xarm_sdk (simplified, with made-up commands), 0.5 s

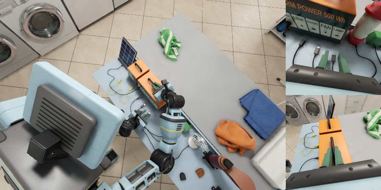R 666 -30 805, 18 75 -64, 98 -14 12, 10. L 523 -106 685, 76 -7 -65, -9 -100 0, 30. Base. Camera 371 -185 1685, 22 18 -96, 69 -72 2
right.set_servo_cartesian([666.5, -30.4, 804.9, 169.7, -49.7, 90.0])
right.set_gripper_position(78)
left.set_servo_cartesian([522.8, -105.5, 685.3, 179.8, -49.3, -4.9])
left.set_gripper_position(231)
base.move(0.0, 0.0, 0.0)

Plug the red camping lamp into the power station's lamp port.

right.set_servo_cartesian([666.8, -30.9, 794.0, 170.7, -49.1, 89.6])
right.set_gripper_position(3)
left.set_servo_cartesian([523.2, -110.3, 675.5, 179.8, -49.3, -2.4])
left.set_gripper_position(177)
base.move(0.1, 0.0, 0.0)
